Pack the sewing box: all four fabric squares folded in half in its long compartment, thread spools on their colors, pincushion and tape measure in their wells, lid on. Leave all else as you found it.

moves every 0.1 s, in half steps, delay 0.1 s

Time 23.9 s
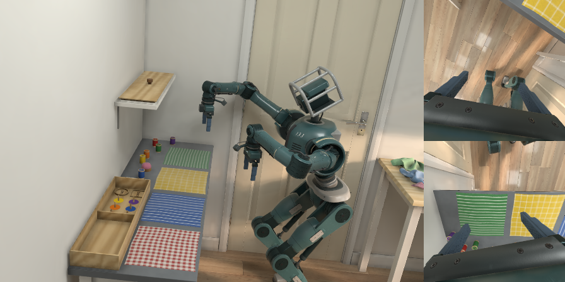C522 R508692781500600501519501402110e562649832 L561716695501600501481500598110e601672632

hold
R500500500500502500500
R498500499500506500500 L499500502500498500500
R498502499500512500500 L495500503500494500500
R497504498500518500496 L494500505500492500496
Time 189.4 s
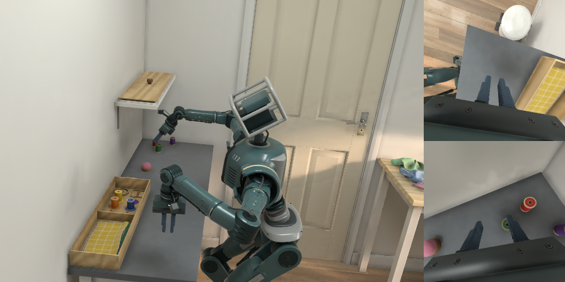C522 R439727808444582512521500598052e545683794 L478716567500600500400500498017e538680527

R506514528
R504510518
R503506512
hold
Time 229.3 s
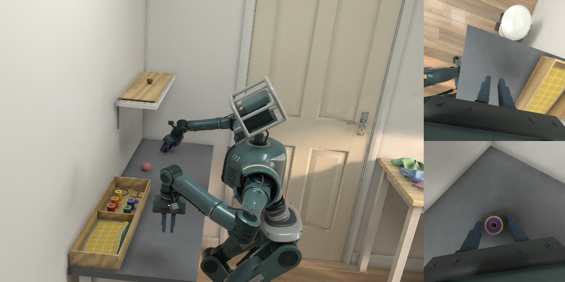C522 R452743813457582538566500575047e550686794 L478716567500600500400500498017e538680527

R500500500500500500460
R500500500500500500462
hold
hold
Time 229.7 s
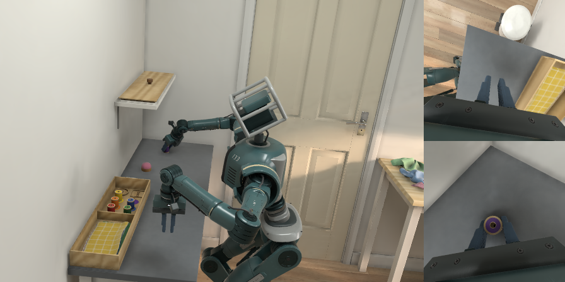C522 R452743813457582538566500575031e550686794 L478716567500600500400500498017e538680527

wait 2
R500496500
R500490500
R500482500
R500474500
R500466500
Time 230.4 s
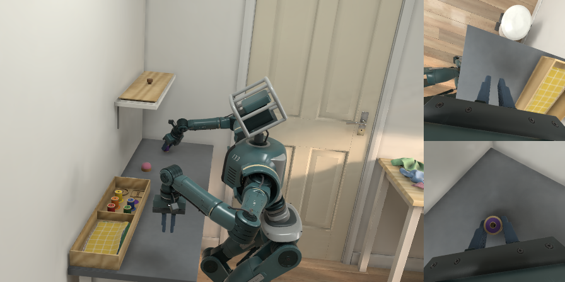C522 R452740813457582538566500575031e551686794 L478716567500600500400500498017e538680527

R500462497
R497456488500498500500
R494450475500496500500
R492452455500494500500
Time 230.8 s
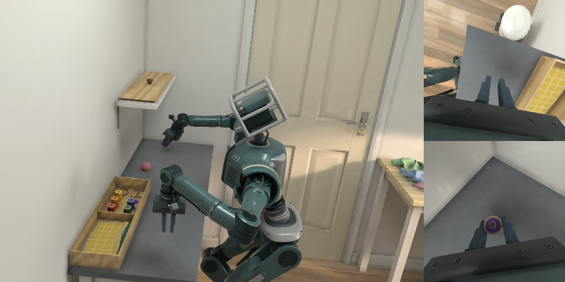C522 R452731812456582538565500576031e551686794 L478716567500600500400500498017e538680527

R490462439498492499500
R489476433498492499500
R489488430500492500500
R489494430500492500500
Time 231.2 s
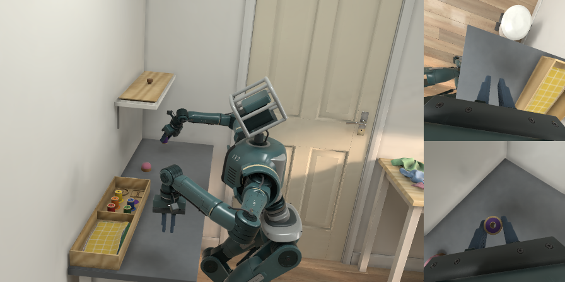C522 R450723798455582535561500579031e548685794 L478716567500600500400500498017e538680527

R489496430500490500500
R488496427500490500500
R488494425500490500500
R486496423500490500500e468484493
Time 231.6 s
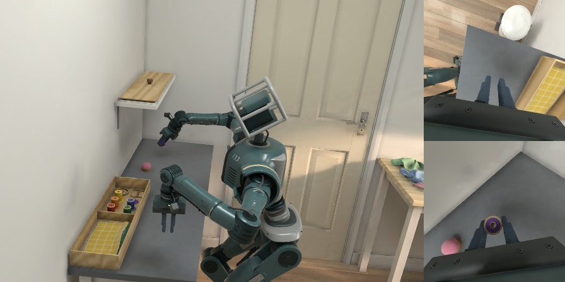C522 R448722782452582532555500584031e543683793 L478716567500600500400500498017e538680527

R486496423498490499500e466478491
R486494421500490500500e461484492
R486496418500490500500e456486488
R487500419498490499500e453484486
